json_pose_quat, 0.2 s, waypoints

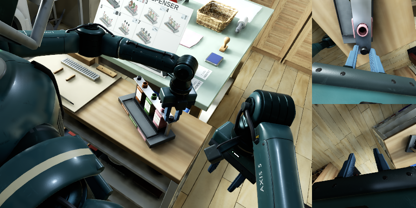R 359 -340 1075, 0 0 -100, 1 100 0, 46. L 512 -68 926, 1 -1 -100, 89 -46 1, 26. Base. Camera 5 -396 1536, 57 46 -69, 73 -66 16
{"right": {"position": [0.359, -0.340, 1.075], "rotation": [0.001, -0.004, -1.000, -0.001], "gripper": 0.046}, "left": {"position": [0.512, -0.068, 0.926], "rotation": [0.007, 0.854, 0.520, 0.002], "gripper": 0.026}, "base": [0.000, 0.000, 0.000]}

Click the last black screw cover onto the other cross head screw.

{"right": {"position": [0.358, -0.340, 1.076]}, "left": {"position": [0.512, -0.068, 0.925], "gripper": 0.002}}
